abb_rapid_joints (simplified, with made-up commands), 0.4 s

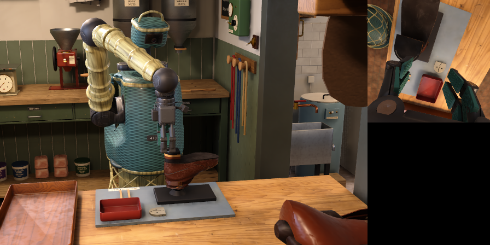R joints 145 6 28 81 -21 -70 121, 808 -48 1097, 0 1 -100, 100 -4 0, 72. Torso joints 504. Camera 2426 -343 1629, -94 21 -26, 22 98 0
MoveAbsJ [144.8,6.1,28.4,81.2,-21.4,-70.5,121.0], v10, fine, tool0;
g_MoveTo 72.5;
Set_torso [504.4];

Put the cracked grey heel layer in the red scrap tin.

MoveAbsJ [137.6,6.5,26.1,74.5,-23.7,-69.5,117.3], v300, fine, tool0;
